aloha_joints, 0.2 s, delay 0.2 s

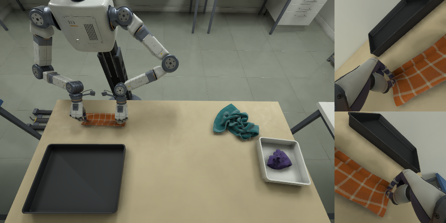R joints 18 25 -56 112 -4 -82 62, 450 -74 27, 1 0 -100, 100 -4 1, 0, tips 15 41 123, 18 53 124, 7 45 63, -10 43 56, -22 42 51. L joints 45 49 -86 116 11 -66 81, 460 166 28, 1 0 -100, -100 5 -1, 0, tips 17 -40 123, 17 -54 124, 7 -45 63, -10 -43 56, -22 -42 51. Torso joints 778. Base. Camera 1000 444 992, -54 1 -84, 0 100 2
[0.780, 0.862, -1.500, 2.021, 0.201, -1.150, 1.407, 0.00, 0.017, -0.040, 0.123, 0.017, -0.054, 0.124, 0.007, -0.045, 0.063, -0.010, -0.043, 0.056, -0.022, -0.042, 0.051, 0.311, 0.443, -0.972, 1.962, -0.062, -1.433, 1.079, 0.00, 0.015, 0.041, 0.123, 0.018, 0.053, 0.124, 0.007, 0.045, 0.063, -0.010, 0.043, 0.056, -0.022, 0.042, 0.051, 0.778, 0.000, 0.000, 0.000]

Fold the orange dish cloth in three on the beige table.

[0.744, 0.859, -1.518, 2.017, -0.030, -1.122, 1.519, 0.00, 0.017, -0.053, 0.118, 0.019, -0.043, 0.119, 0.006, -0.044, 0.063, -0.010, -0.043, 0.056, -0.021, -0.042, 0.051, 0.304, 0.464, -1.011, 1.948, -0.228, -1.334, 1.152, 0.00, 0.017, 0.053, 0.118, 0.019, 0.042, 0.119, 0.007, 0.044, 0.063, -0.011, 0.042, 0.056, -0.021, 0.042, 0.051, 0.778, 0.000, 0.000, 0.000]
